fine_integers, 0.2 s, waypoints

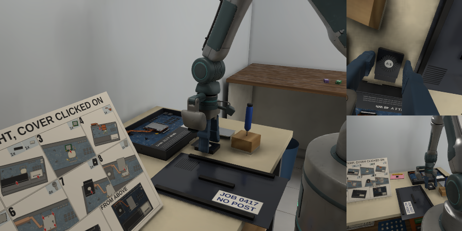R 472 -12 21, -1 6 -100, -3 100 6, 66. Base. Camera 65 802 471, 51 -79 -35, -84 -54 -1
47160,-1211,2105,431,-31343,-928,6634,0,0,0

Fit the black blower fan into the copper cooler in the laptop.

47155,-1435,1487,421,-31361,-975,5235,-2,-82,-1
